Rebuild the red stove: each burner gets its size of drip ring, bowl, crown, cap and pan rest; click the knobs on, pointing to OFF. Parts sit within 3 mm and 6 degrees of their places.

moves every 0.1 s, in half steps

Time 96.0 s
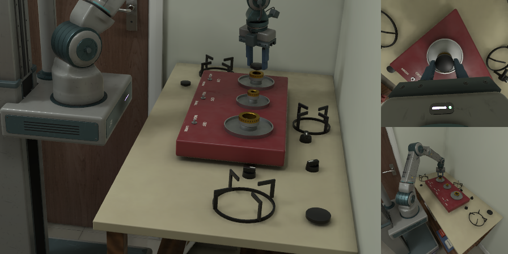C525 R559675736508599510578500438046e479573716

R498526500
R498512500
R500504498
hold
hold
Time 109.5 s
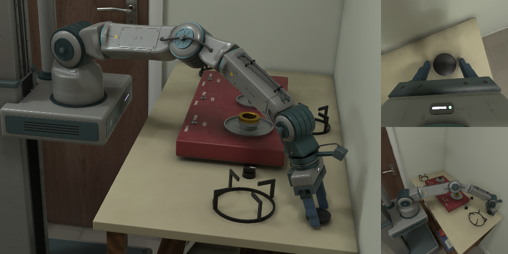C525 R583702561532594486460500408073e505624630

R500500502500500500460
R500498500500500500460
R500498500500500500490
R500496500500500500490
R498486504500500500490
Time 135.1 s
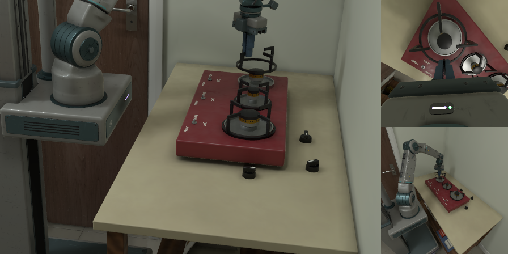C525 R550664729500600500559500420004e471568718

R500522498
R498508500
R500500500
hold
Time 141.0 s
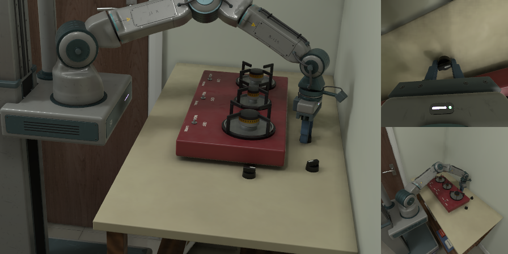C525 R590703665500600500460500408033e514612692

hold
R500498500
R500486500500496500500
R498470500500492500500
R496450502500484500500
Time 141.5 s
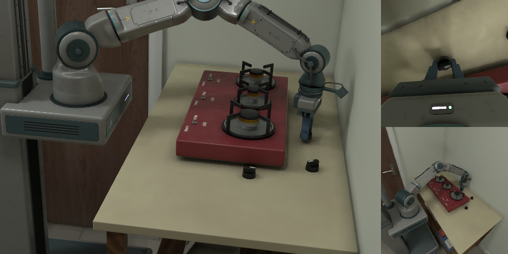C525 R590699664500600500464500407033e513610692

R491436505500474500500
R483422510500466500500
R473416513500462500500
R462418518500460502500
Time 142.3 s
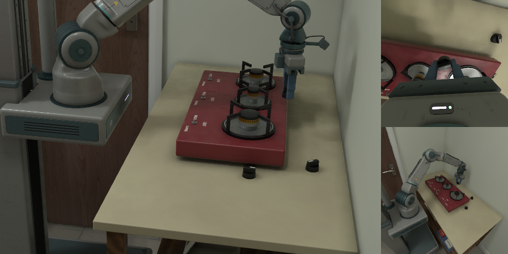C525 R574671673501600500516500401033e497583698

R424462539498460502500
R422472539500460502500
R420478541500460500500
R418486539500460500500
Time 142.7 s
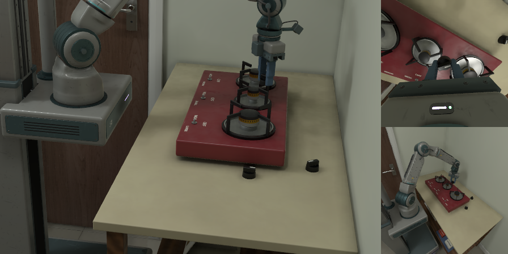C525 R557665680501600500543500410033e483569700

R416490542500460502500
R416496542500462502500e434456501
R418500541500462502500e436460499
R416504542500460500500e437464493
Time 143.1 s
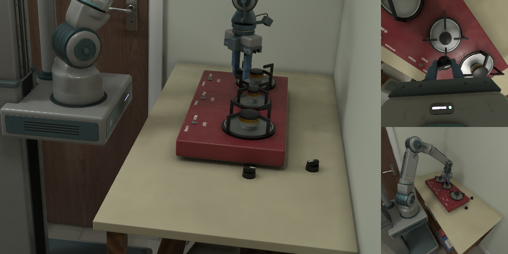C525 R540664689500600500566500425033e468559700

R418508541500460500500
R418514541500462502500
R420520541500462502500
R428524536500464500500
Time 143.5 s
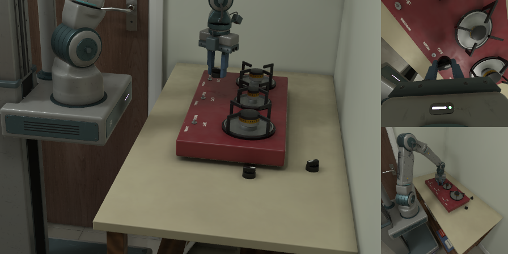C525 R523668697500600500584500446033e457553697

R437528529500468500500
R460530519500478502500
R481530510500488502500
R496520502
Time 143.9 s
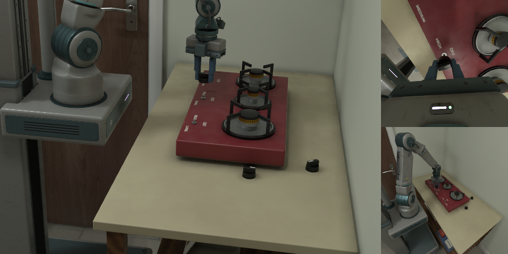C525 R516674700500600500591500459033e454552696

R500510500500498500500
hold
R500500500
hold
hold
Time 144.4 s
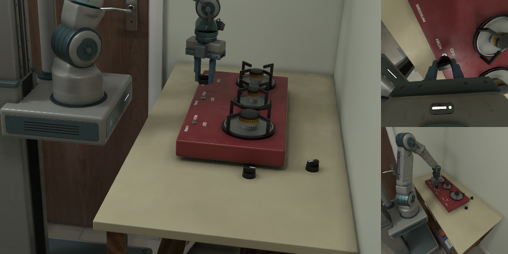C525 R516674700500600500591500459033e455553697

hold
R500514498
R498530498
R498542498
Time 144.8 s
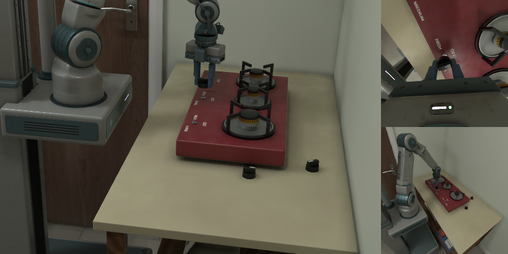C525 R516678700500600500591500459033e457554698

R498544500
R498540500
R500532500
R500528500e520512514
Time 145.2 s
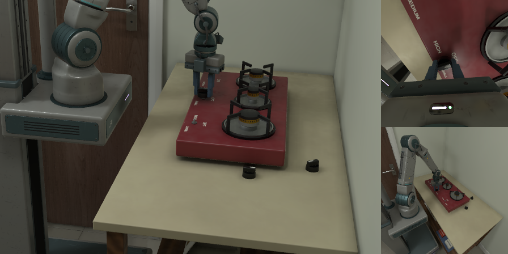C525 R516686700500600500591500459033e462556700

R498528500
R498528500
R498534500
R498536500
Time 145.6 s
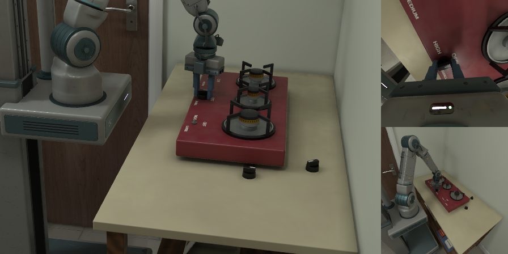C525 R516687700500600500591500459033e464557701

R504502500500500500500
hold
hold
hold
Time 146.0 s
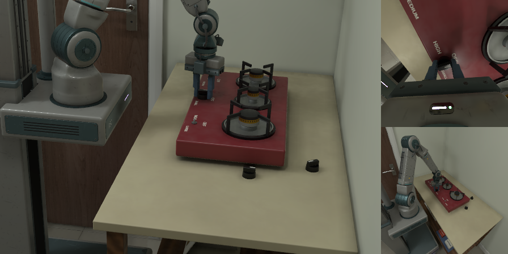C525 R516687700500600500591500459033e464557701

hold
R502500502
hold
R500496500
R500486500
R500470500
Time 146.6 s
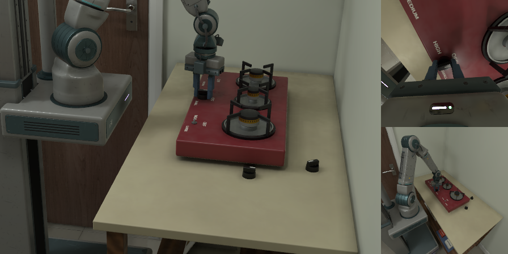C525 R516687700500600500591500459033e463557701

R500446502
R500442502
R500454502
R500468500
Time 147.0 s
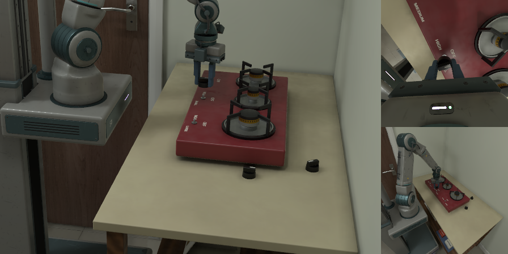C525 R516676700500600500591500459033e456553697

hold
hold
hold
hold
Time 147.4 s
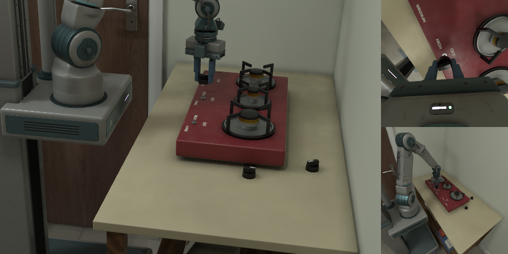C525 R516674700500600500591500459033e454552697

hold
R500516500
R500532500
R500544498
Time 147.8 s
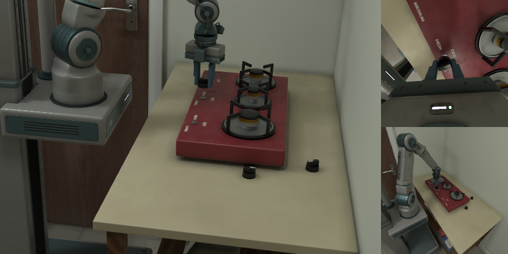C525 R516679700500600500591500459033e457554698

R500546498
R500542498
R500534500
R500530500
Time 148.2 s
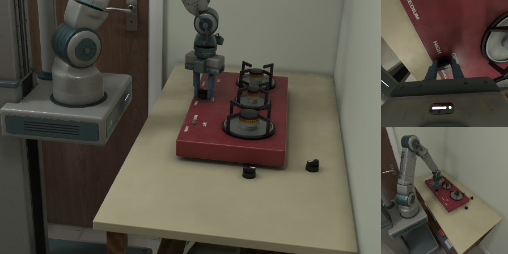C525 R516686700500600500591500459033e463557700

R500528500e524514515
R500532500
R500540500
R500542500
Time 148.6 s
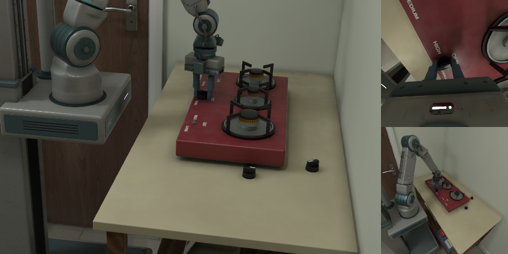C525 R516687700500600501591500459033e465557701

hold
hold
hold
R500520500
R500502500
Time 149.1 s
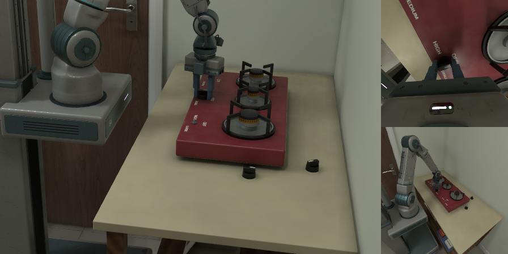C525 R516687700500600501591500459033e464557701

R500498500
hold
R500498500
hold
R500498500498500502513
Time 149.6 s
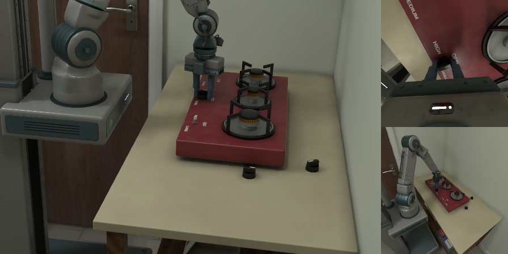C525 R516687700500600501591500459033e464557701

hold
hold
hold
R500498500
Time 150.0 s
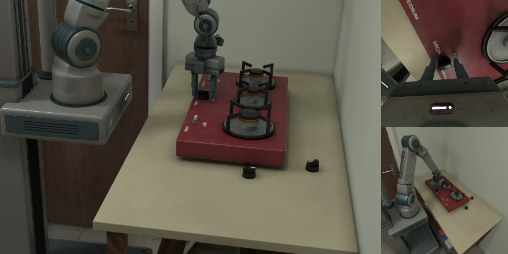C525 R516687700500600500591500459046e464557701

R500486500
R500470500
R502448496500504498500
R503434488500508500500
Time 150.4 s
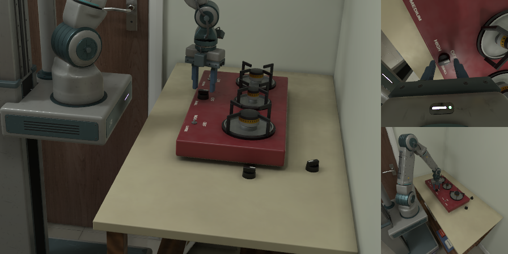C525 R516679700500600500590500457046e459555699

R512434460500520500500
R523444431500532500500
R528458410500538500500
R529468402500538500481
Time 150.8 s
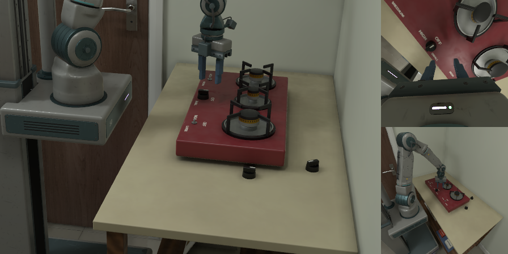C525 R521668685500600500579500438045e454551693

R529476400500536500500
R531482400500536500500e529510491
R531488400500538500500
R531492400498538500500
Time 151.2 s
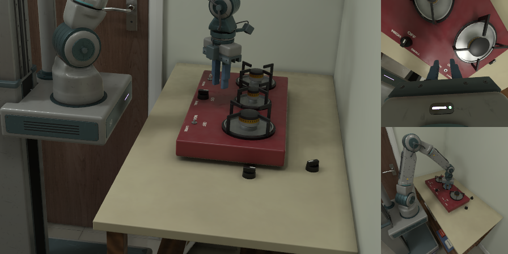C525 R527664665500600501560501420027e460553690

R531496398498538500500
R531500398500538500500
R531506398500538500500
R531510400500536500500
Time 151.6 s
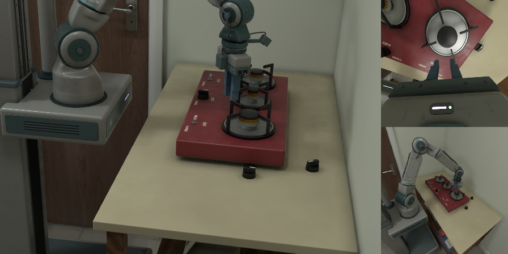C525 R534665644500600501536501407027e471558686

R531516402500536500500e568540474
R529524402500538500500e569546470
R530532404498538500500e566550464
R528542406498538498500e564554457
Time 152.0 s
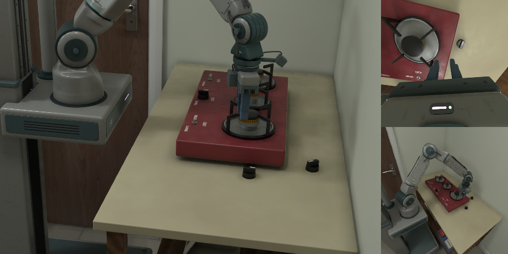C525 R541670624499600500510500401027e485567679

R525556417500536498500e562560457
R522568429500536498500e560562457
R516574448498534500500
R510572467498530500500
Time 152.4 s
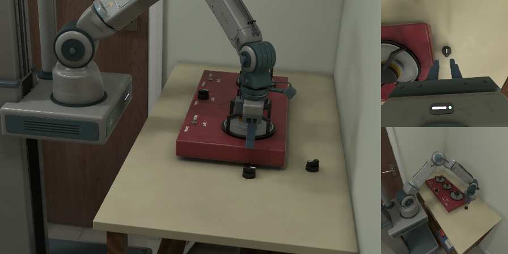C525 R545684611499600500485500401027e497580671

R504560485500520500500
R502542496500510498500
R500522500
hold
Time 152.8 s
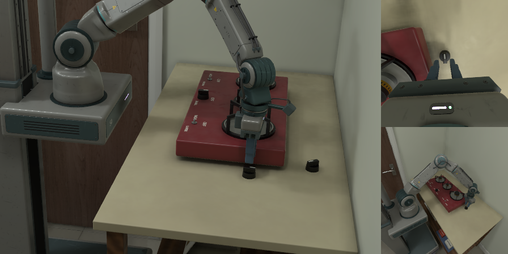C525 R545692610500600500478500402027e501585668

R500502500
hold
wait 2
R500514500500502500500
R500528498
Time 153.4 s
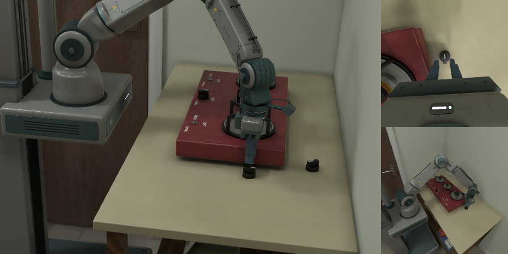C525 R545693610500600500478500402027e502586668

R500538498
R500536500
R500524502
R500510500
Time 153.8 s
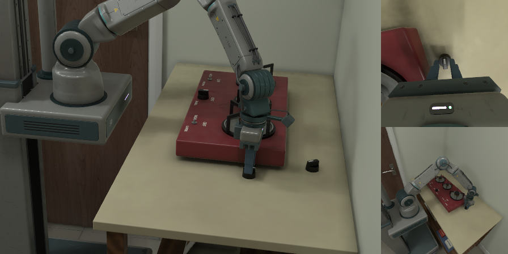C525 R545700610500600500477500403027e504589667

hold
hold
R500500500500500500473
hold
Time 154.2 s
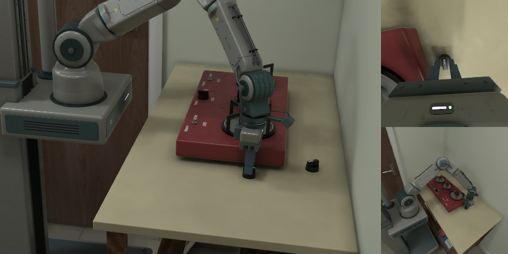C525 R545700610500600500477500403011e504589667

hold
hold
R500492500
R500478500
R498456504e488480515
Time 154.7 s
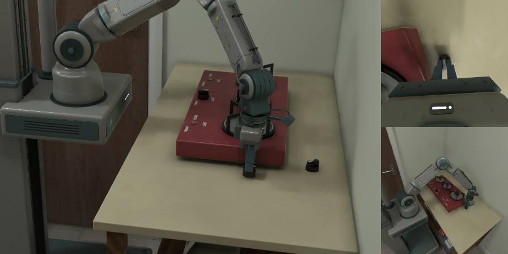C525 R545698610500600500477500403011e503588667

R493434509500498500500e478466523
R484418520
R473408531500498500500
R465410546500496500500
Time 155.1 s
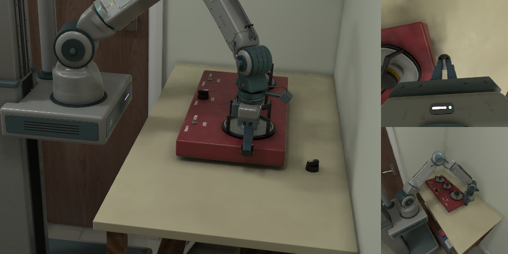C525 R542683613500600500479500402011e496578673

R456418559
R447430568500496502500
R442442575e423440551
R438454579500496502500e419444549
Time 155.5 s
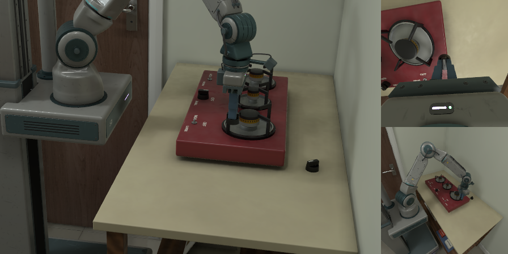C525 R532668626500600500481500402011e481564682

R437466583e412446540
R435478586502496500500e407450530
R431492588502496500500
R437508581500496502500
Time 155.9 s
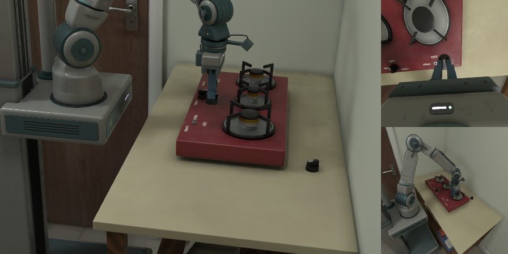C525 R520663641501600500483500401011e462554689

R447526570500496502500
R465538548
R481542524
R495532507
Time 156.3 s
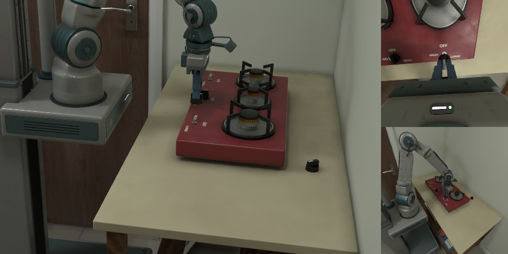C525 R510669654500600500485500401011e456552690

R500516500
hold
hold
R500500500
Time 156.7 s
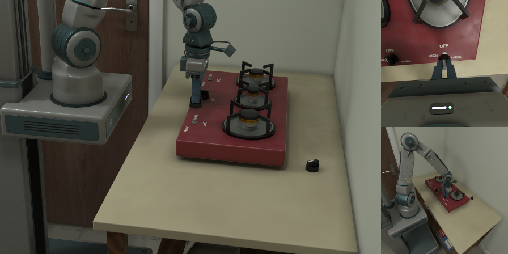C525 R510671654500600500485500401011e457552691

hold
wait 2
R500514500
R498530500
R498542500
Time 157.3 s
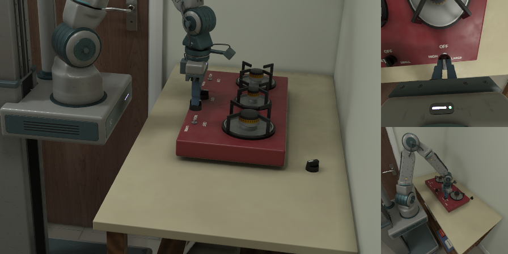C525 R510674654500600500485500401011e460553691

R496544500500498500500
R498540500
R498532500
R498528500
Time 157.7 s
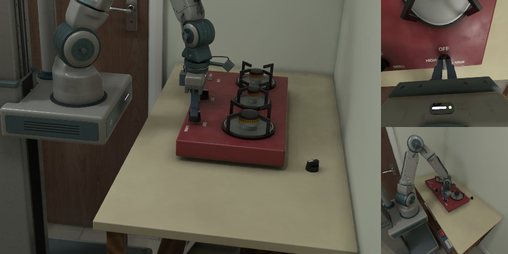C525 R509682654500600500486500401011e467556691

R500528500
R500528500
R500534500
R500536500
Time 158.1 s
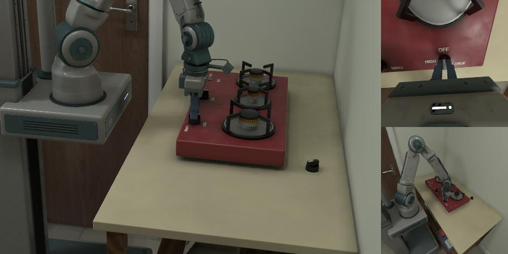C525 R509684654500600501486501401011e469557690

hold
hold
R504502498
hold
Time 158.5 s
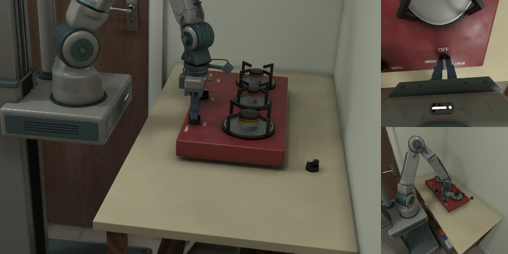C525 R509684654500600501486501401011e468557690

R504502498500500500500
hold
hold
R502500500
hold
